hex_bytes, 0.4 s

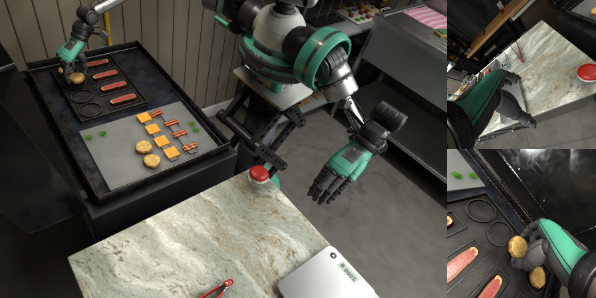R -442 785 1043, 1 100 0, -56 0 -83, 35, tips 15 12 124, 15 79 126, 6 44 66, -10 41 59, -21 40 54. L 362 654 533, 0 100 0, 76 0 65, 96, tips 15 12 123, 21 -106 124, 4 -106 125, -13 -107 122, -28 -104 102. Base. Camera 848, 10 72 69, 99 -14 0

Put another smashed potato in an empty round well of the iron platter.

6F27D98C0800800800CAD800800800800800800800800800800800800800800800800800800800800800000800800800800800800800800800800800800800800800800800800
